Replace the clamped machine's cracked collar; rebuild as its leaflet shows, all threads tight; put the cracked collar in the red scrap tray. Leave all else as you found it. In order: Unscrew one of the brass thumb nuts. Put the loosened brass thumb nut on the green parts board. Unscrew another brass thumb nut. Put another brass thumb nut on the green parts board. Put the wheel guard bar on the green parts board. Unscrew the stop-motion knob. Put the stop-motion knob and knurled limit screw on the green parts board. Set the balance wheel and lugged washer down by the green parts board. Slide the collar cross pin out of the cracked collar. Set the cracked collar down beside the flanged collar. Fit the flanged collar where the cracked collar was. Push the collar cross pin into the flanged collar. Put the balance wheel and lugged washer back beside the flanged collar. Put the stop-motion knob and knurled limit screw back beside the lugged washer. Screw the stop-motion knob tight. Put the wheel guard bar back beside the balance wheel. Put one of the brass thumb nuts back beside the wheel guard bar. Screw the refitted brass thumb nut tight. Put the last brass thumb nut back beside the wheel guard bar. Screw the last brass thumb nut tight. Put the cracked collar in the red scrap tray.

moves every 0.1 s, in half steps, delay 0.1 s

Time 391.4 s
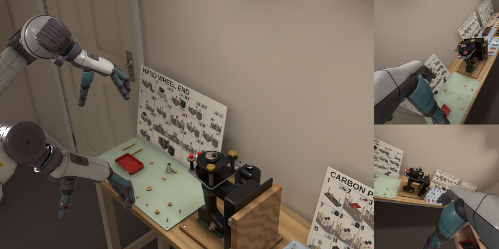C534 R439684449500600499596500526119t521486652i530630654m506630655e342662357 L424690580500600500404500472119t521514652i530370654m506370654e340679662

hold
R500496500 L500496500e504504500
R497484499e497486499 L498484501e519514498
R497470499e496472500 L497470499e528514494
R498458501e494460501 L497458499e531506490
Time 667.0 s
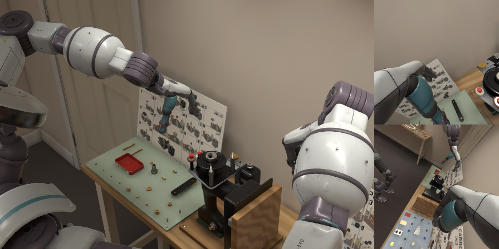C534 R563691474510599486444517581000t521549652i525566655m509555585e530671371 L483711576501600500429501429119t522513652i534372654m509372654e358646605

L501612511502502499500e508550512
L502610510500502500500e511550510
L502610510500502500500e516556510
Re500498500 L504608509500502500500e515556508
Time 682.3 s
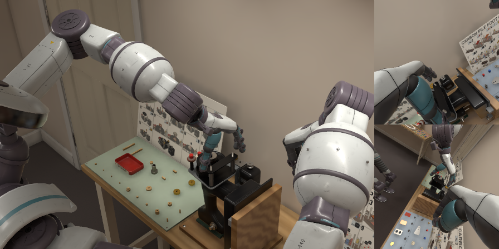C534 R563691474510599486444517581000t521549652i525566655m509555585e530671371 L515711528501600502422502437119t522514652i533370654m509370655e408638585

L488474526501530497500e446500532
L486482526501532497500e445504533
L485484525500532496500
L489482523500530496500
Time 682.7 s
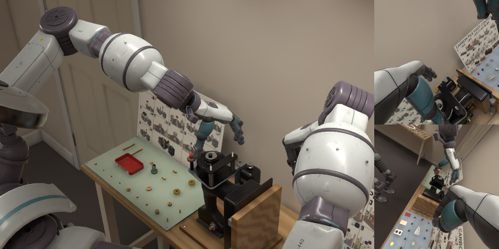C534 R563691474510599486444517581000t521549652i525566655m509555585e530671371 L513706533503600502411504455119t522514652i533370654m509370655e399638590

L490486520499526498500
L491488518499522498500
L492490515499518498500
L493490514499516498500
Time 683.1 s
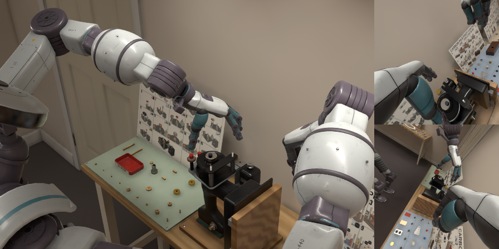C534 R563691474510599486444517581000t521549652i525566655m509555585e530671371 L511703537506600502404506472119t522514652i533370654m509370655e390640596

L495492509499512498500
L496496506
L498500501500502500500
L500500500
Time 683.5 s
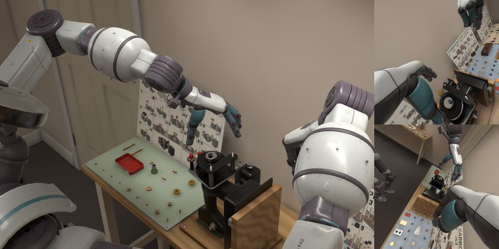C534 R563691474510599486444517581000t521549652i525566655m509555585e530671371 L510702538507600502403507479119t522514652i533370654m509370655e385642598

hold
hold
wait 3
Lm500501500
Li497500500m499518500
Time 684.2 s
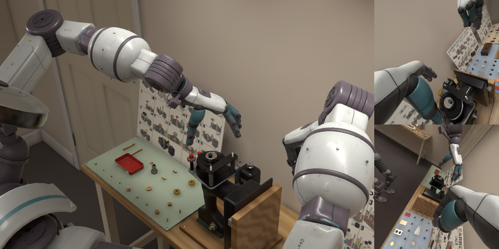C534 R563691474510599486444517581000t521549652i525566655m509555585e530671371 L510702538507600502403507479119t522514652i533370654m509370655e385642598

Li492500499m498553484
Li491500499m499568455
Li492500499m501548445
Lm502521462
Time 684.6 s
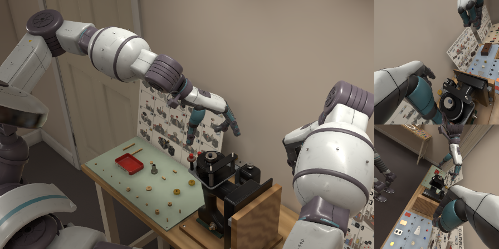C534 R563691474510599486444517581000t521549652i525566655m509555585e530671371 L510702538507600502403507479090t522514652i525370653m507435623e385642598

Li498500500m501505486
Lm500502492
hold
hold
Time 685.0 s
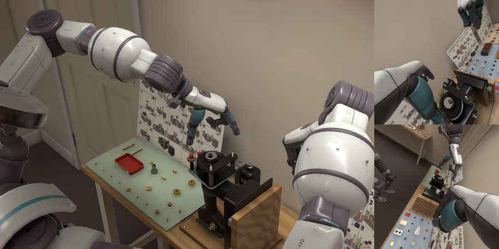C534 R563691474510599486444517581000t521549652i525566655m509555585e530671371 L510702538507600502403507479085t522513652i522370653m508445595e385642598

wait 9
Ri500498500
hold
hold
hold
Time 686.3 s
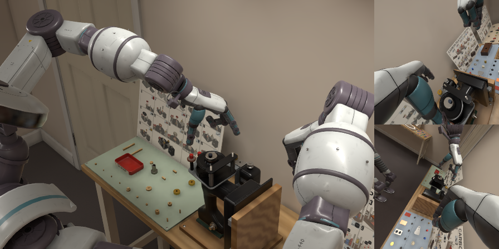C534 R563691474510599486444517581000t521549652i525566655m509555585e530671371 L510702538507600502403507479085t522513652i522370653m508446593e385642598

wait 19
L500498500t500492502i500509502
L500496500t500489502i500513502
L502492499t500487501i500514501e500488496
L499492503500502500500t500488500i500511500
